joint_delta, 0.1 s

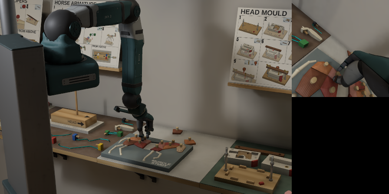R joints -23 81 103 -40 2, 482 199 41, -2 2 -100, 93 36 -1, 9, tips 15 29 124, 15 64 125, 7 43 72. Torso joints 968. Camera -473 -1338 820, 50 80 -31, 84 -54 -2

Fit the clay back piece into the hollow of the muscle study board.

R500492508500500501t500500500i500500500m500500501
